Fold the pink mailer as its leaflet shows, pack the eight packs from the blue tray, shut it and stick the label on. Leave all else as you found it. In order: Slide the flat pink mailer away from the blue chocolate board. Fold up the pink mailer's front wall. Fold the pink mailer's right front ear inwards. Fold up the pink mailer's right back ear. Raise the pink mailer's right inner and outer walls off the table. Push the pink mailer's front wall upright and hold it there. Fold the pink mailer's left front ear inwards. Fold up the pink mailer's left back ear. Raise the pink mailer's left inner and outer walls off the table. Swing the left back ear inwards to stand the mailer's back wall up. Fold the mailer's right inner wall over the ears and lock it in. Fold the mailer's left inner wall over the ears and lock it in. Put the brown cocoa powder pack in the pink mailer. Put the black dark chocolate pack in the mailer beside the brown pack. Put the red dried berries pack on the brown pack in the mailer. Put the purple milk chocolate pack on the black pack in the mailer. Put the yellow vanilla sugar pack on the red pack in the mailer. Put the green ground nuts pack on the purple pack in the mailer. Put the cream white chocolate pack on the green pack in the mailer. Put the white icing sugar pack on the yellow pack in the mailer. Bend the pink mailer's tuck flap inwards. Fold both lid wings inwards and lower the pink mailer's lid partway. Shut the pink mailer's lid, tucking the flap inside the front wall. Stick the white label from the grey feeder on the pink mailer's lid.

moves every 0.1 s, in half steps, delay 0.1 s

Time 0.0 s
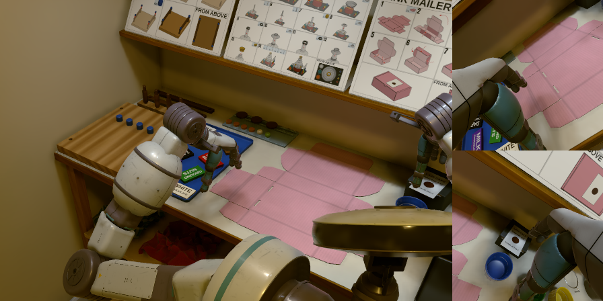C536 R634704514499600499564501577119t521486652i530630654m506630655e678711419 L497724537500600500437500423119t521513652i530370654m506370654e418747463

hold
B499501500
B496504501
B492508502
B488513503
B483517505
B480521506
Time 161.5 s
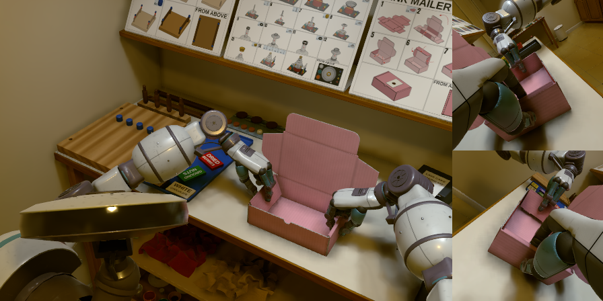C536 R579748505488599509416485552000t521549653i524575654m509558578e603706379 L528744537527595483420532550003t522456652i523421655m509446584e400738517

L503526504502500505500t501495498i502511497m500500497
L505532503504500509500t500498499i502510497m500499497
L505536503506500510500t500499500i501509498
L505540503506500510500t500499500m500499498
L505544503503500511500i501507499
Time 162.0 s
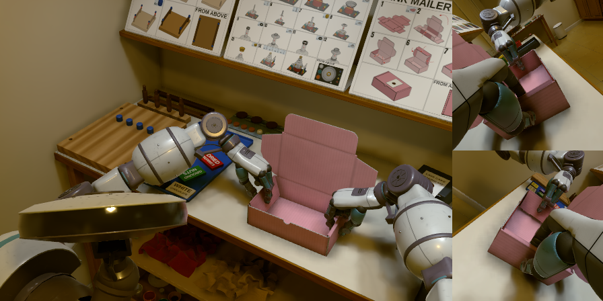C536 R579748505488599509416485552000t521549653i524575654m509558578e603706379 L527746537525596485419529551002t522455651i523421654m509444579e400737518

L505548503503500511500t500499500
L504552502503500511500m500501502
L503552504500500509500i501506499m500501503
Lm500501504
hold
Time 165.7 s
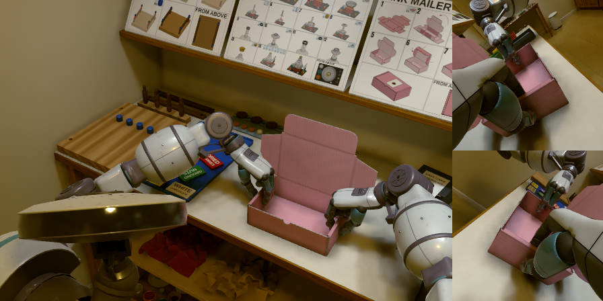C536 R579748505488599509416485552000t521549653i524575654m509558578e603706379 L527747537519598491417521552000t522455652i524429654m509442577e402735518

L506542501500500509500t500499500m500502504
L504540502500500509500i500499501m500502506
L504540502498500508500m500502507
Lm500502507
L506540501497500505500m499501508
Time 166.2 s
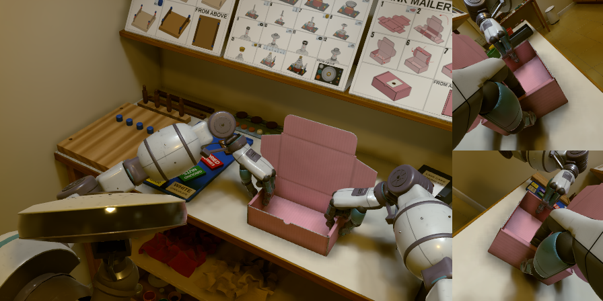C536 R579748504488599509416485552000t521549653i524575654m509558578e603706379 L527747538514599494417515553000t522456653i524427654m509444577e403733519

hold
hold
R504526502t501509498i500499500 L504536502m500501508
R504520502t501508498i500501500m500498502 L504530500t500499500
R504514500t501507498m500498503 L506524501m500500508e504496502
R504508502t501506499i500501500m500498504 L506520501
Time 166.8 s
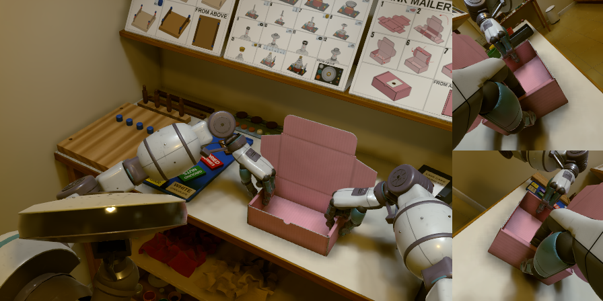C536 R579748504488599509416485552000t521549654i524576654m509557579e603706379 L527747538514599494416515553000t522455652i524426654m509446580e403733519

R502508501t501505499m500498505 L504514500m500499507
Rt501504499m500498505 L504508500
Rm500499505 Lm500500506
Rt500503499i499500500
Rm500500504
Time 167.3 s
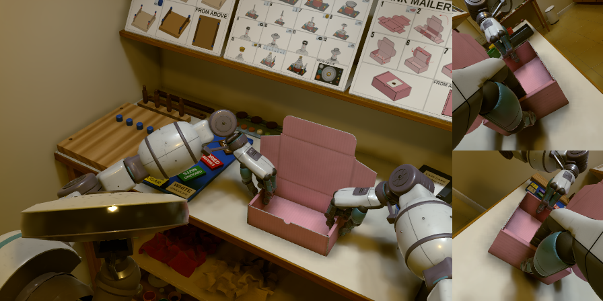C536 R580747504487599509416484553000t521550654i524578654m509554583e604706379 L528746538513599493416515553000t522456653i524427654m509446585e403732520

hold
Rt500503499i500498499m500500504 L504510500t500499500i500499500
Rt501506498i501494498m500501502 L504508500t500503500i499497500
Rt501509497i501491497m500501499 L504504500t500508500i499493500m499498505
Ri501492498m500501497 L504502500t500511500i499491500
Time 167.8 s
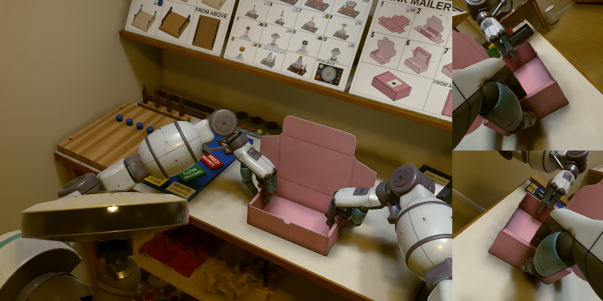C536 R580747504486599509417484553000t521551653i524578654m509554584e604706378 L528746538513599493416515553001t522457653i524425654m509447586e403732520

Rm500501497 L504498502m500498505
R501510503m500501497 L504496502m500500504
L504492502m500500504
Rm500500498 L504472500501500503500m500501503
L504450500502500505500m500500501
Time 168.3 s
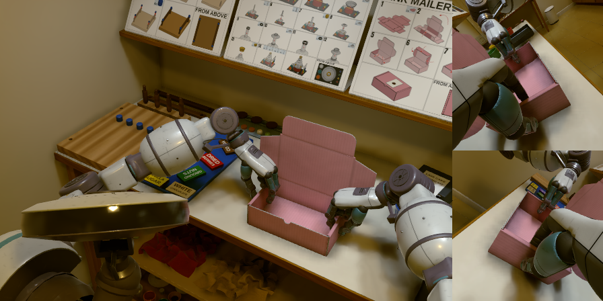C536 R580747504487599508416484553000t521551653i524577654m509556580e603706379 L528744538512599492416514553016t521467653i523417654m508445593e404731520

L503440499504500506500
L502440501504500506500
L501440503504500506500e514456512
L502444501502500505500
L502466501503500504500
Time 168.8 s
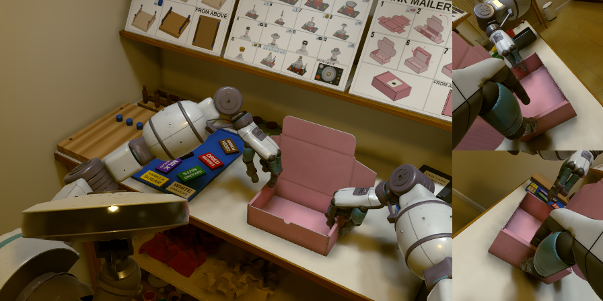C536 R580747504487599508416484553000t521551653i524577654m509556579e603706379 L528727538507600496416508553016t521467653i523417654m509445593e408721523

hold
hold
hold
hold
L500502500
L499500497
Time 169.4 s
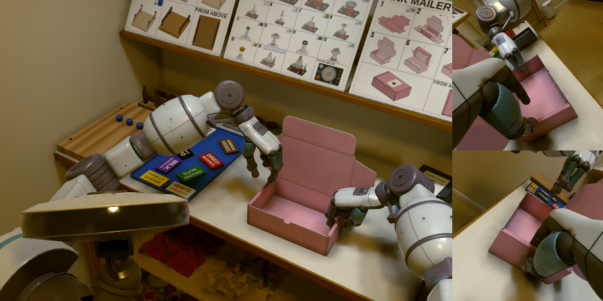C536 R580747504487599508416484553000t521551653i524577654m509556579e603706379 L528724538506600497416507553016t521467653i523417654m509445593e410718523

hold
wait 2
Lt500502501i499497501
Lt500511502i500488502m499499513
L501502503t500527502i500471502m498488537
Lt500534500i503463499m497454555
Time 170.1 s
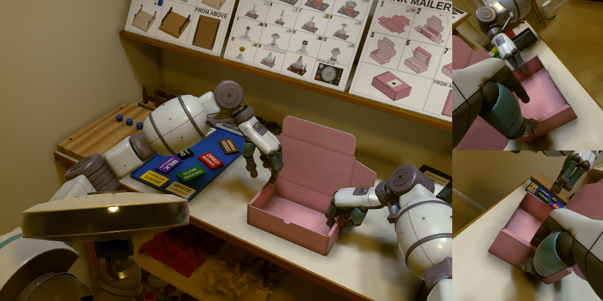C536 R580747504487599508416484553000t521551653i524577654m509556579e604706379 L528724537506600497416507553027t521474655i523408656m508446602e410718523

Lt500533497i503470497m498429544
Lt500521497i506483497m499440521
Lt500511498
Rt499508497m500500499 Lm500490499
hold
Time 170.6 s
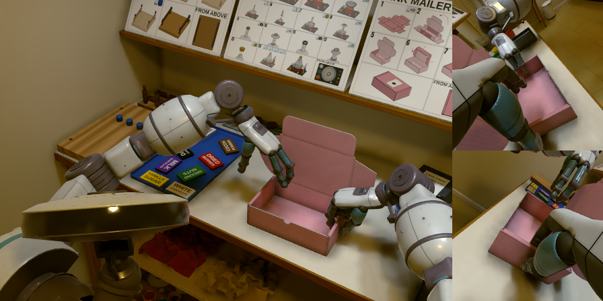C536 R580747504487599508416484553000t521551653i524577654m509556579e604706379 L528724537506600496416507553119t521513652i529372654m505372655e410718523

L492500507500492500500t500495502i501504501m500503500
L472498519499476502500t500492501i501507501m500508500
L456494529499466502500t500489501i500509500m500511500
L451492529501462503500t500489500i500505498m500511500
L454492528501462503500i500503498m500510500
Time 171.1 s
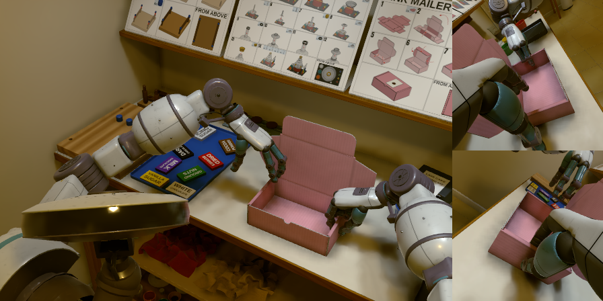C536 R580747504487599508416484553000t521551653i524577654m509556578e604706379 L523723541505600497408506540107t521507653i530381657m505378654e402718524

L456492529501462503500i500504499m500510500e437488499
L455494531501462503500t500498498i500507500m500511500e440486498
L453494530500464504500t500494500i500509500m500511500e441486497
L453494530500464504500t500491500i500510500m500505500
L454492533501462503500t500490500i500505500m500505500
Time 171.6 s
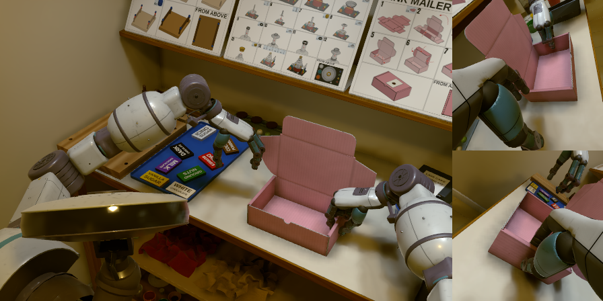C536 R580747504487599508416484553000t521551653i524577654m509556578e603706379 L509721549502600499400502502079t522494653i530393655m505397655e386715524

L455494535501462503500t500491500i500505500
L452498541499464502500t500496500i500504500
L450498549500464500500t500501500i501500500
L448500554502462501500t500498500i500502500m500502500
L448500557502462501500t500499500m500501500
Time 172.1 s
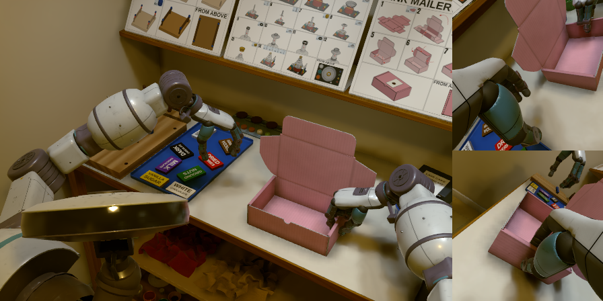C536 R580747504487599508416484553000t521551653i524577654m509556578e603706379 L495719560501600499406501467066t522486653i530399655m505400655e373713522

L447502558500462500500i500501500
L448502561500462500500t500495500i500503500m500501500e468488493
L447502563501464503500t500499500i500501500m500499500e470484493
L448500561501464503500
L447502560502462501500t500501500
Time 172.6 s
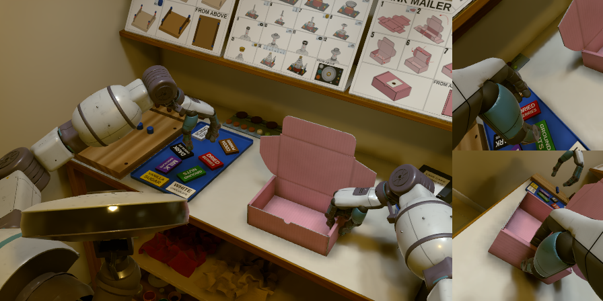C536 R580747504487599508416484553000t521551653i524577654m509556578e603706379 L482719574501600499421500439060t522482653i530402655m505402655e364710520

L447502560502462501500
L447502560502462501500
L459502549502470501500
L481502524
hold
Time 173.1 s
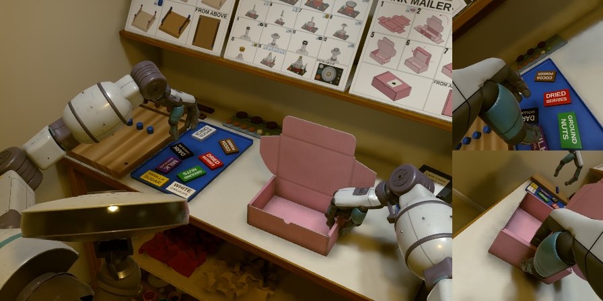C536 R580747504487599508416484553000t521551653i524577654m509556578e603706379 L468719590501600500446500416062t522483653i530401655m505400655e359709518

hold
L502502501500500500500
L502502501
L518510514500508500500m500501500
L545524534500522500500e541506512
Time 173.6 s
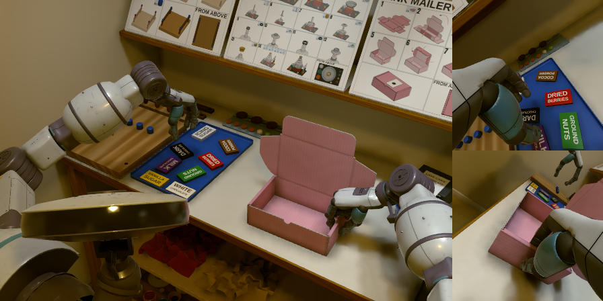C536 R580747504487599508416484553000t521551653i524577654m509556578e603706379 L468719591501600500446501416062t522483653i530401655m505400655e359709518

L565536549499534502500e562506519
L571536554500536500500e575506520
L571536554501536498500
L571536554501536498500
L569538554503536499500
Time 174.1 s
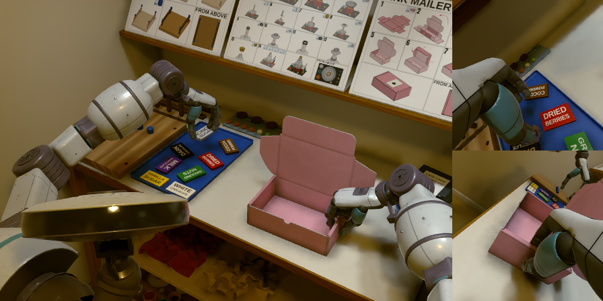C536 R580747504487599508416484553000t521551653i524577654m509556578e603706379 L483727602500600499425500434062t522483653i530401655m505401655e377711523

L571538554503538499500
L569536554503536499500
L567532550502532501500
L553528541502528501500
L531516523503516499500
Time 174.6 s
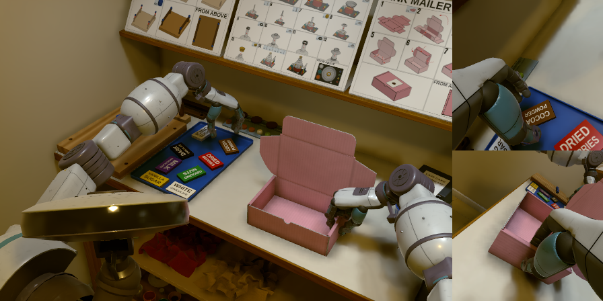C536 R580747504487599508416484553000t521551653i524577654m509556578e603706379 L503737617500600499406500465062t522483653i530401655m505401655e407708525

hold
R499508502
hold
L504510502
L502532501
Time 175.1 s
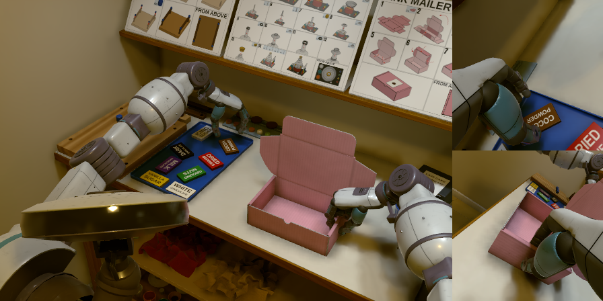C536 R580747504487599508416484553000t521551653i524577654m509556578e603706379 L505738619501600500405501469062t522483653i530401655m505401655e415706525

L502552501
L499554502
L502544501
L502536501e496510498
L502528501
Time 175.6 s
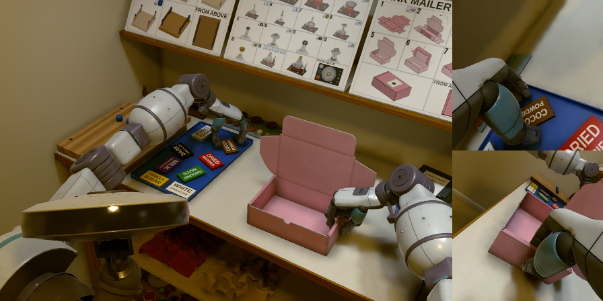C536 R580747504487599508416484553000t521551653i524577654m509556578e604706379 L505750619501600500405500469062t522483653i530401655m505401655e414712524

L499516502
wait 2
Lt500498500i500503500m500503500
Lt500495500i500505500m500505500
Rt499507498i501492498 Lm500505500
Lt500495500i500505500m500505500
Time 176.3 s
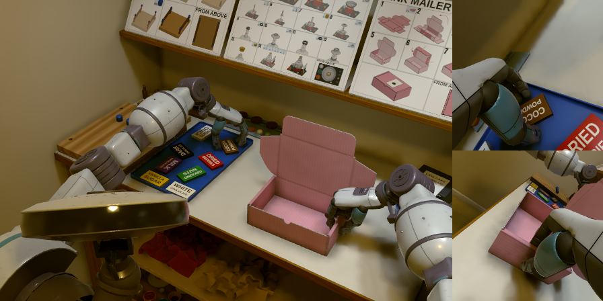C536 R580747504487599508416484553000t521551653i524577654m509556578e603706379 L505752619501600500405501469060t521483653i530402655m505403655e414712524

Lt500496500i500505500m500505500
Lt500496500i500505500m500505500
Lt500495500i500505500m500505500
Lt500495500i500505500m500505500
Lt500499500i500506500m501500500
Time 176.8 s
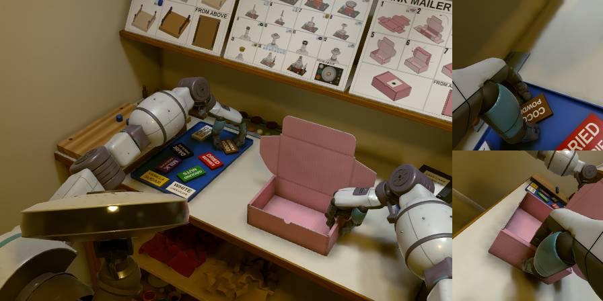C536 R580747504487599508417484553000t521551653i524576654m509556578e603706379 L505752619501600500405501468048t521478653i530410655m506411655e414712524

Lt500498500i500501500m500501500
Lt500494499i500502499m500502499
Lt500490499i500504499m500503499
L500504500t501488498i500506499m500504499
L502490501
L501470503i500507499m500505499
L501442503
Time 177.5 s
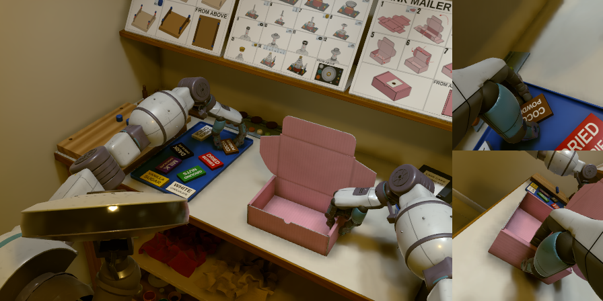C536 R580747504487599508417484553000t521551653i524576654m509556578e603706379 L505751618500600500405500469043t522476653i530413655m506413655e414712524

L500434500
L502458501
L502490501
hold
hold
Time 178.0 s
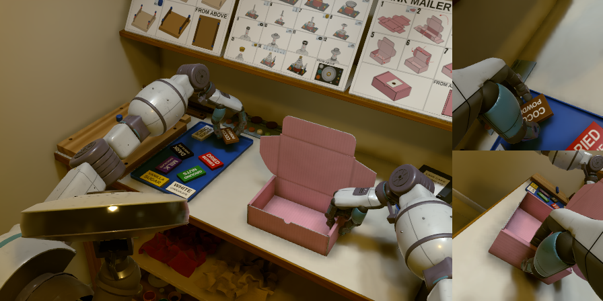C536 R580747504487599508417484553000t521551653i524576654m509556578e603706379 L505740618501600500405501468043t522477653i530413655m506413655e415707525

L499494468500494500500
L496486433500488500500
L493482413500484500500e401532501
L494480402498484499500e407522497
L494480393498482499500e420520495
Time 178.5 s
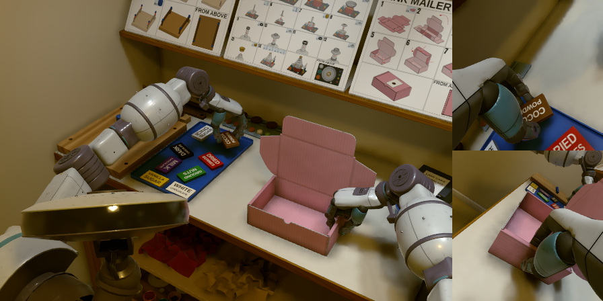C536 R580747504487599508416484553000t521551653i524576654m509556578e603706379 L505737607500600501408501461043t522477653i530413655m506413655e400712525

L495480392498482499500e428512492
L494478393496482500500
L494480393496482500500
L496480394497482501500
L496478394497480501500
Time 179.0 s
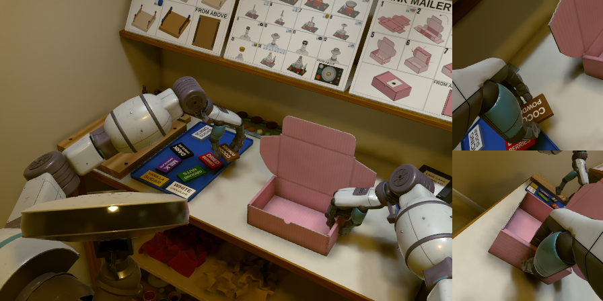C536 R580747504486599508417484553000t521551653i524576654m509556578e603706379 L503731578501600501416501446043t522477653i530413655m506413655e381716523

L506480397497482501500
L520484405497484501500e505492503
L539490415497484501500
L561494426497484501500
L579498435497486501500t499489499
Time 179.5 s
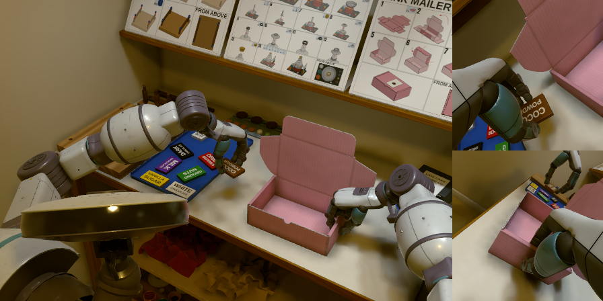C536 R580747504487599508417484553000t521551653i524576654m509556578e603706379 L506726552501600501426501433043t522477653i530413655m506413655e380715523

L589500440499488502500e595498508
L595504443499488502500e601494505
L596502444500488500500e603492501
L596502444500488500500
L595502443502488501500
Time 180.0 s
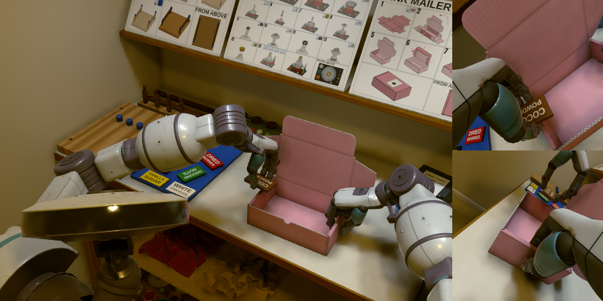C536 R580747504487599508416484553000t521551653i524576654m509556578e603706379 L530726535501600499435500424043t521477654i530414655m506413655e405715524

L596502444502488501500
L596502444500488500500e605492480
L587512448501490498500e592494478
L570526460501492498500e569502479
L548548473500494500500
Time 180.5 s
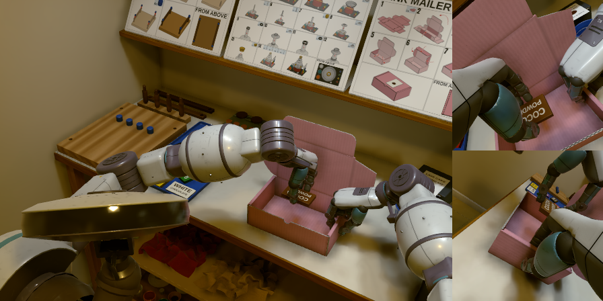C536 R580747504486599508416484553000t521551653i524576654m509556578e603706379 L555727520500600500444500417043t521477654i530414655m506413655e433713520

Rt500507498 L522570489
L505586498t501489498
L498586504501500498500
L499572502e484534496
L500552500
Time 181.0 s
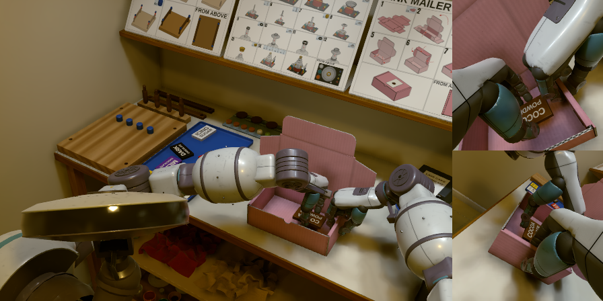C536 R580747504487599508416484553000t521551653i524576654m509556578e603706379 L561745516500600500446500416043t521477653i530414655m506413655e438723516

L500530500
L502514501
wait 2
L500502500t501491499i500504499m500503499
L500498500t500497500i500502500m500501500
L502480501t500501500i500499500m500499500
